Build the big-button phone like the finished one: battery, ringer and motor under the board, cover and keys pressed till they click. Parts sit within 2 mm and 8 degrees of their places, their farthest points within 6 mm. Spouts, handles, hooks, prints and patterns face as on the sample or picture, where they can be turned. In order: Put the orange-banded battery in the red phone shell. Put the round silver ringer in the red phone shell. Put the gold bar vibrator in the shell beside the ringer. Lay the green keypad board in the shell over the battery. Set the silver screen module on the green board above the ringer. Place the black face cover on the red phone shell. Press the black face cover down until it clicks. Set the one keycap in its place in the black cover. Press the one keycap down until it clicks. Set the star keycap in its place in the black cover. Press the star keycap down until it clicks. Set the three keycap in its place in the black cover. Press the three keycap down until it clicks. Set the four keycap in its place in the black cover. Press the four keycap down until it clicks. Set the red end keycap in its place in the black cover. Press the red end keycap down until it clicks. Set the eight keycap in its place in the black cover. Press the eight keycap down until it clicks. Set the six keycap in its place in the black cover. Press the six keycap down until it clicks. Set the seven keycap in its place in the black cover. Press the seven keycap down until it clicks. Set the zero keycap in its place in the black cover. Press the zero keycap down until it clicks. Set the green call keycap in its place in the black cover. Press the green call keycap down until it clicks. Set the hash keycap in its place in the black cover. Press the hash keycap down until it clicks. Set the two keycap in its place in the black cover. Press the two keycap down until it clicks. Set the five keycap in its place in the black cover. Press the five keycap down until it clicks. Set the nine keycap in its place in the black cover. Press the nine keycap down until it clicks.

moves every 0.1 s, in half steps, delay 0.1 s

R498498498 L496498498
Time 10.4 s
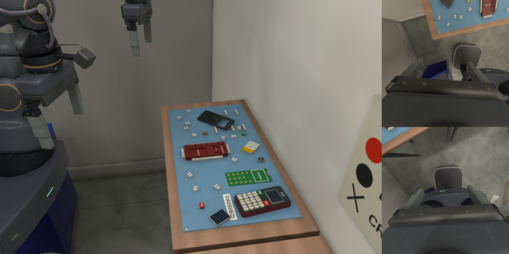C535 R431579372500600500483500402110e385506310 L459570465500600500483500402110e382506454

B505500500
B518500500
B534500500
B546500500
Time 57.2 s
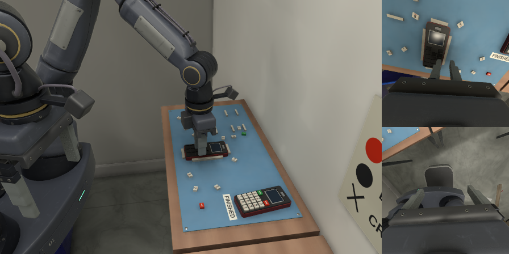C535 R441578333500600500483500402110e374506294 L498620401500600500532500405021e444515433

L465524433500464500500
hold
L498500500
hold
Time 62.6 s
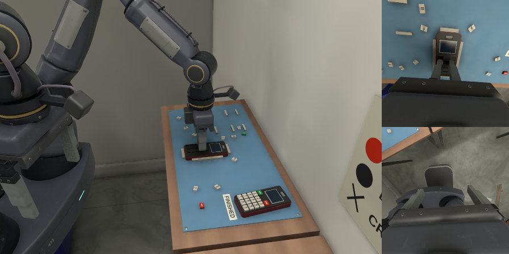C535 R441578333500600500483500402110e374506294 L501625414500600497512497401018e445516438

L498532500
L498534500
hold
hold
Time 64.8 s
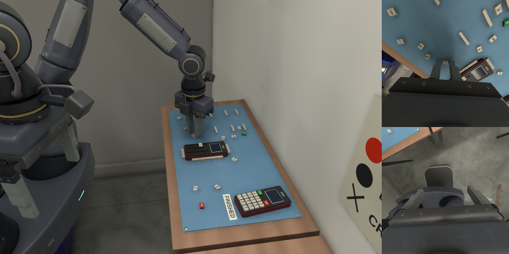C535 R441578333500600500483500402110e374506294 L497628434500600500576500435021e441514442

hold
L498498502
L498500500500500500487
L498500500
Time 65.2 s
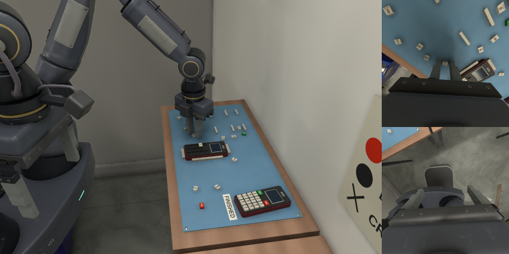C535 R441578333500600500483500402110e374506294 L496629434500600500576500435021e441515441

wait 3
L498498500
hold
hold
L498474500
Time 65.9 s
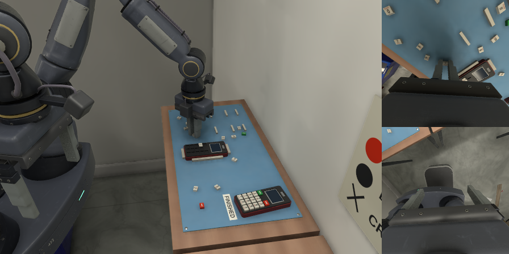C535 R441578333500600500483500402110e374506294 L496629434500600500576500435013e442515441

L496452494500508500500
L489452465500542500500
L481470434500580500500
L474496418502600500500
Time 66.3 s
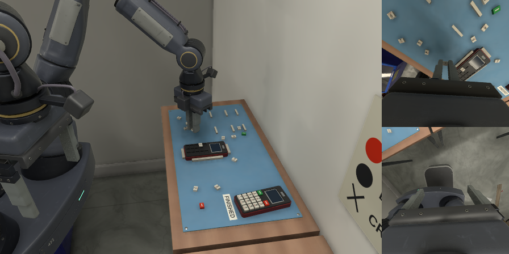C535 R441578333500600500483500402110e374506294 L495622429500600500562500421013e437512442

L476512420500596500500
L484514449500560500500
L491506481500524500500
hold
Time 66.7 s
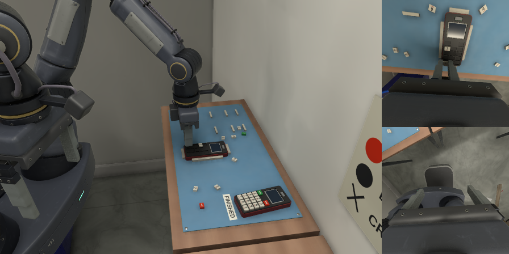C535 R441578333500600500483500402110e374506294 L492623416500600500512500401013e438512440

hold
L498504502
L498508500500498500500
L498512500
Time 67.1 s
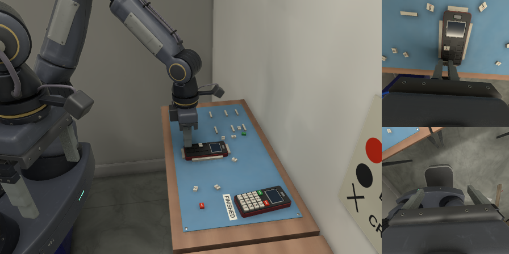C535 R441578333500600500483500402110e374506294 L491624416500600500511500401013e438512440

L498510500500500500510
L498506502500500500505
hold
L498498500
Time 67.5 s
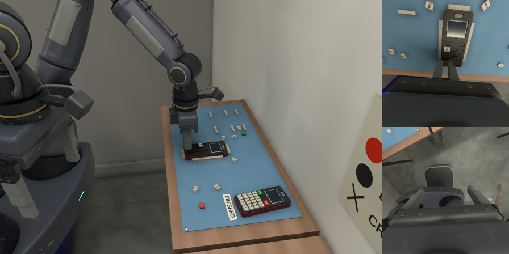C535 R441578333500600500483500402110e374506294 L491626416500600500511500401013e440513440

hold
hold
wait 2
L498492500
L498488498498500500500
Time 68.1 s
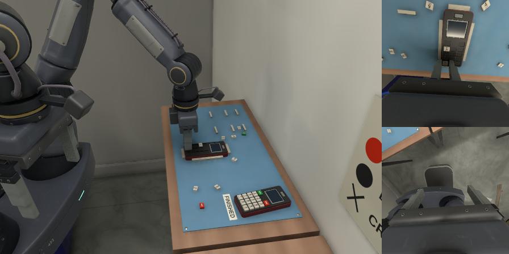C535 R441578333500600500483500402110e374506294 L491626416500600500511500401018e440513440

L501490488496500500500
L502498478494500498500
L501508480494500498500
L499516492
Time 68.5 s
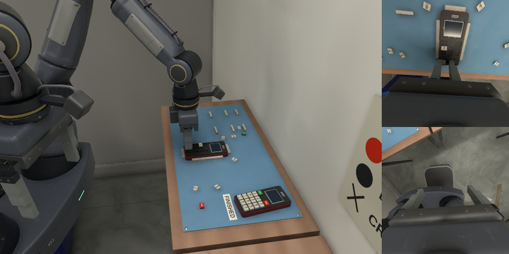C535 R441578333500600500483500402110e374506294 L492624414500600498511498401018e439513440

L498524500
L498534500
L498534500
hold
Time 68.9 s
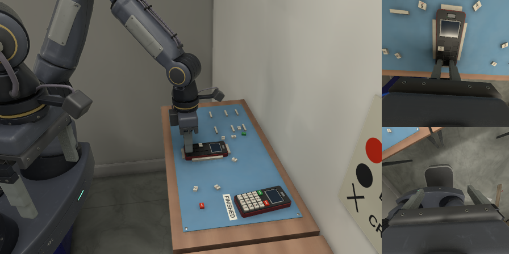C535 R440578333500600500483500402110e374506294 L492625413501600497511497401018e440513439

hold
hold
L498506500
L500482496498498502503
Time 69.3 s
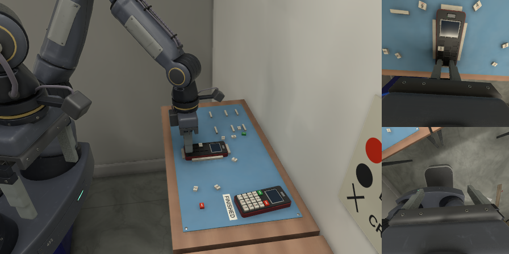C535 R440578333500600500483500402110e374506294 L492625413501600498511498401018e440513439

L510470477498490502500
L520464451498480500500
L536476424500468500500
L549486401502456500500
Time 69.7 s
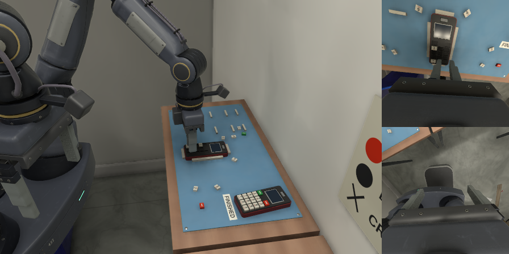C535 R441578333500600500483500402110e374506294 L495620406501600497521497402021e440513437

L556498388504450500500
L552506392504452500500
L543520411502460500500
L531530434500470500500
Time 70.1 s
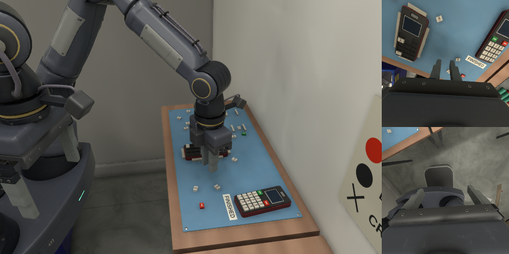C535 R441578333500600500483500402110e374506294 L506620384500600500552500415021e450517422

L514522467
L505508488
L500500502500498500500
hold
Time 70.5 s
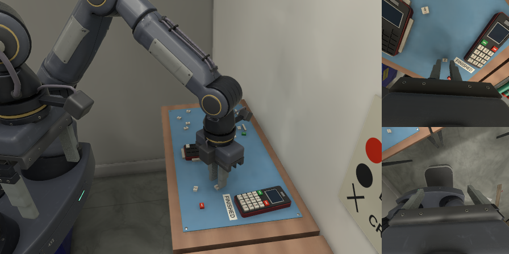C535 R441578333500600500483500402110e374506294 L509624378500600500560500420021e455522413

hold
L498510502
L498520502498502498500
L498524502
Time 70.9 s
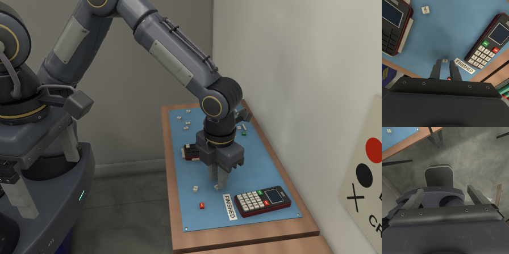C535 R441578333500600500483500402110e374506294 L509626378500600500561500420021e455522413

L498518502
hold
L498502500
hold
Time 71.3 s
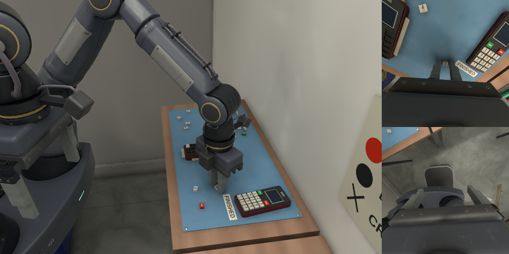C535 R441578333500600500483500402110e374506294 L509629378500600500560500420021e456524413

L498500500500500500487
hold
hold
hold
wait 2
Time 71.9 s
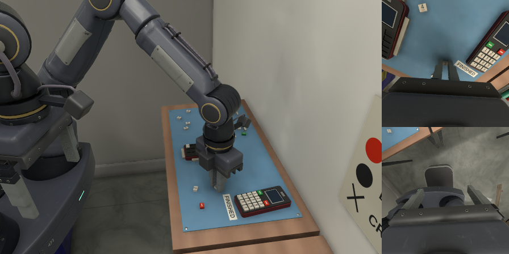C535 R441578333500600500483500402110e374506294 L509629378500600500560500420013e456524413

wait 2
L500474500
L498450506500502500500
L489448535500516500500
L479464571500534500500
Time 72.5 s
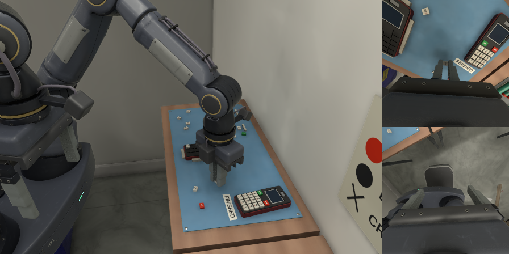C535 R441578333500600500483500402110e374506294 L509623379500600500559499419013e455522414

L472484604500550500500
L467496618500558500500
L470512612502554500500
L473520590502546500500
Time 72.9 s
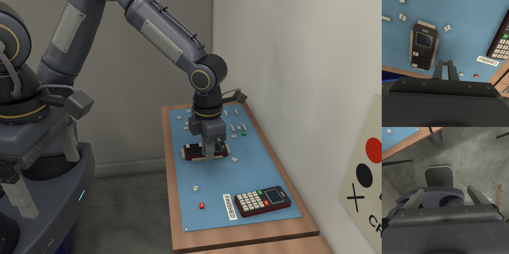C535 R441578333500600500483500402110e374506294 L504620400500600499527499404013e448516428

L484516551502526500500
hold
L498500502500502500500
hold
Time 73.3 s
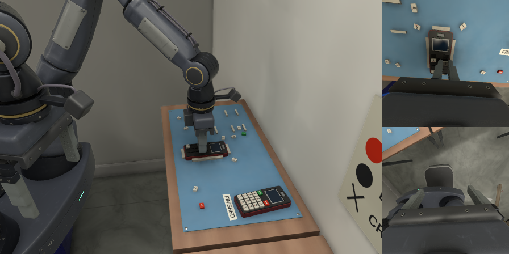C535 R441578333500600500483500402110e374506294 L501623409500600500511500401013e445516435

hold
L500504500
L500508498
L500510500
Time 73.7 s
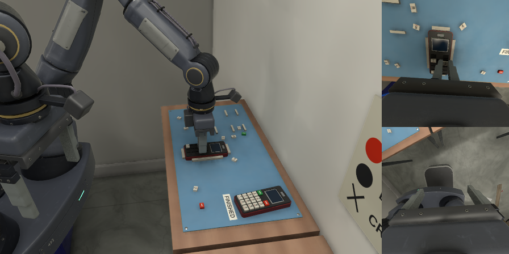C535 R441578333500600500483500402110e374506294 L501624409500600500511500401013e446516435

L498510500500498500510
L498506500500498500505
L498502500
hold
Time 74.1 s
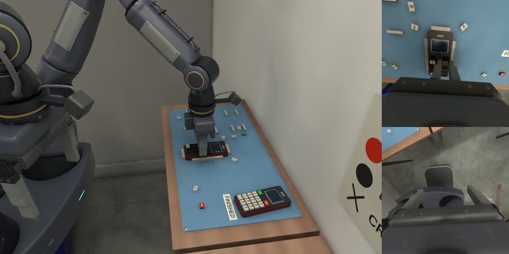C535 R441578333500600500483500402110e374506294 L502626409500600500511500401022e447517435

hold
hold
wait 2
L498492500
L498486498
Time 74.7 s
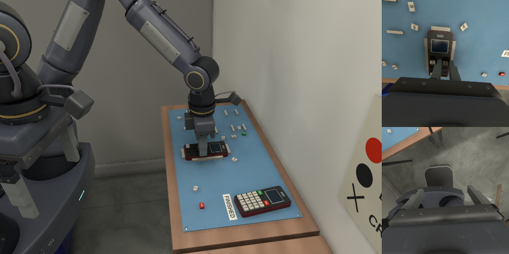C535 R441578333500600500483500402110e374506294 L501626409500600500512500401018e447517435

L499488486496500500500
L502498476494500500500
L501508480494500500500
L499516492
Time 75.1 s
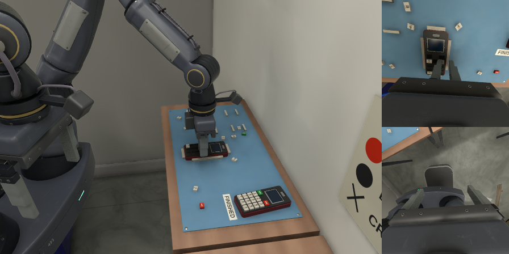C535 R441578333500600500483500402110e374506294 L502624406500600497512497401018e447516435

L498524500
L496534500e520516501
L496534500
hold
